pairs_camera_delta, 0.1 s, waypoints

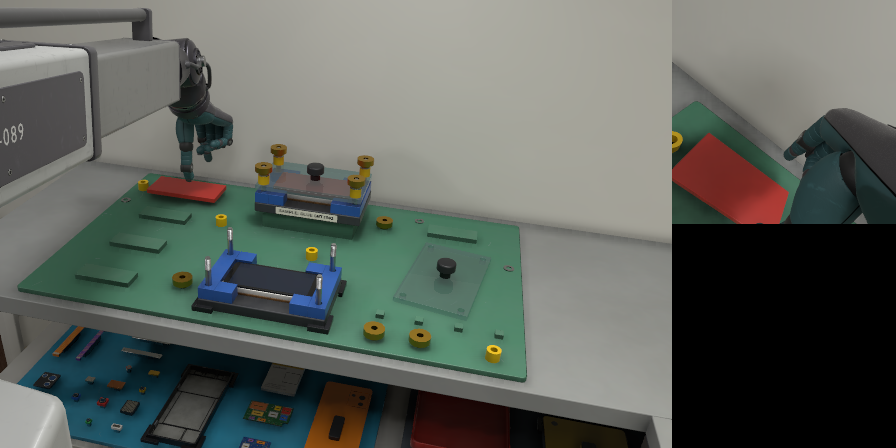R -234 -103 1150, -5 88 47, 22 -45 87, 42, tips 15 6 122, 15 89 122, 7 36 86, -9 32 79, -18 32 70. Base. Camera 536, 5 -88 -47

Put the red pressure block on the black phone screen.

position x=-5 y=+4 z=+13 rotation rx=+0.1 ry=-0.1 rz=+0.1 grip=-1 thumb thumb_x=+0 thumb_y=+0 thumb_z=+0 index index_x=+0 index_y=+0 index_z=+0 middle middle_x=+0 middle_y=-1 middle_z=+0 ring ring_x=+0 ring_y=+0 ring_z=+0 little little_x=+1 little_y=-1 little_z=+0 | base forward=+0 left=+0 turn_left=+0.0
